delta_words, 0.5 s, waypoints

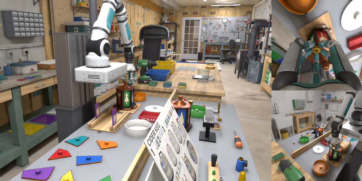R -54 379 1632, -4 99 -12, -16 -12 -98, 26, tips 0 -22 146, 19 -6 146, 11 17 145, -13 16 146, -21 -8 146. Base. Camera 554, 0 26 97, 100 -1 0

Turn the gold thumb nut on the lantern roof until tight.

R up 8 tipaway 1 ccw 25 tipleft 3 open 6t500498500i505498501m503502501r499503500l497501500 B500500500
